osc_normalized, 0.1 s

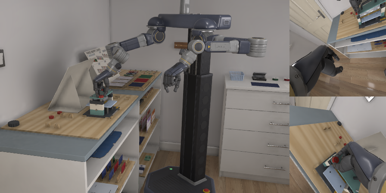R 590 -40 139, 0 0 -100, 90 -43 0, 11, tips 15 28 125, 15 65 128, 6 43 74, -10 41 66, -21 39 60. L 386 300 209, 0 0 -100, -94 34 0, 12, tips 15 -28 124, 15 -66 125, 6 -44 74, -10 -40 66, -22 -39 59. Base. Camera 1334 1346 569, -58 -77 -27, -80 60 1

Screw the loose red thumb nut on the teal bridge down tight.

[0.003, -0.002, 0.000, -0.001, 0.000, -0.007, 1.00, 0.006, 0.058, -0.025, 0.015, -0.058, -0.037, 0.000, 0.000, -0.006, 0.000, 0.000, -0.006, 0.003, 0.000, -0.006, 0.000, 0.000, 0.000, 0.000, 0.000, 0.000, 0.74, 0.000, 0.000, 0.000, 0.000, 0.000, 0.000, 0.000, 0.000, 0.000, 0.000, 0.000, 0.000, 0.000, 0.000, 0.000, 0.000, 0.000, 0.000]
